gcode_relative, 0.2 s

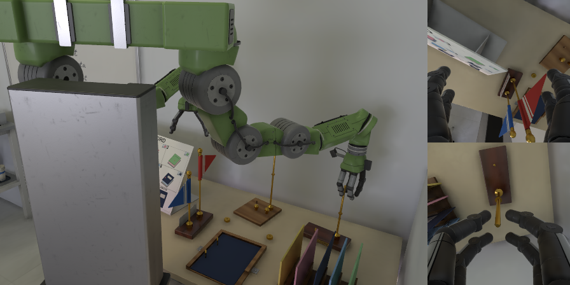R 434 -633 225, -1 0 -100, 80 -59 -1, 19, tips 18 -17 147, 18 17 146, -18 17 147, -18 -17 147. L 636 -19 333, 0 0 -100, 0 -100 0, 126, tips 18 74 147, 18 -74 147, -18 -74 147, -18 74 147. Base. Camera -690 -344 815, 92 15 -36, 17 -98 2

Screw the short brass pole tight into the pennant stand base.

T1 G91 G1 X7.0 Y-1.9 Z-3.9 A0.2 B0.1 C23.3 S19.1
